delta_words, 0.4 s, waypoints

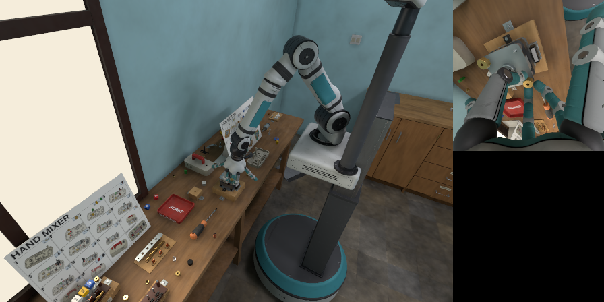R 41 837 881, -12 99 8, -28 4 -96, 18, tips 0 -17 147, 112 -36 130, 10 14 147, -10 14 147, -110 -36 132. Base. Camera 958, 1 60 80, 100 -2 0

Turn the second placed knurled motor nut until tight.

R near 1 cw 17 close 17t500506498i501500499m497497499r503496499l498499498 B500500500
